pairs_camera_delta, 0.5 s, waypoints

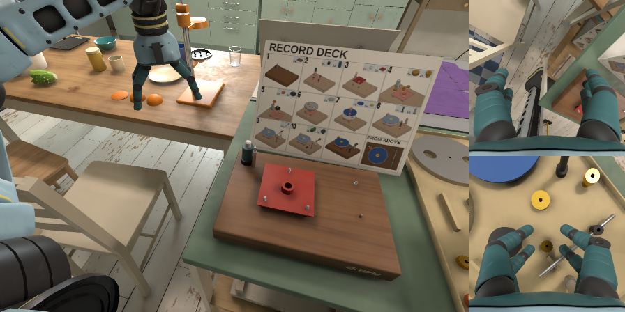R 708 149 457, 35 46 82, 57 59 -57, 39, tips 19 -28 131, 19 28 131, -19 28 131, -19 -29 131. L -151 -137 519, -1 70 72, 95 -22 23, 112, tips 19 66 131, 19 -66 131, -19 -66 131, -19 66 131. Base. Camera 491, 0 -70 -72

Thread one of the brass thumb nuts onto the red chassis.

R: position x=-1 y=+2 z=+4 rotation rx=-0.1 ry=+0.5 rz=+0.2 grip=-1 thumb thumb_x=+0 thumb_y=+1 thumb_z=+0 index index_x=+0 index_y=-1 index_z=+0 middle middle_x=+0 middle_y=-1 middle_z=+0 ring ring_x=+0 ring_y=+1 ring_z=+0 | L: position x=-1 y=+0 z=+1 rotation rx=+0.0 ry=+0.7 rz=+0.0 index index_x=+0 index_y=+0 index_z=+0 | base forward=+0 left=+0 turn_left=+0.0
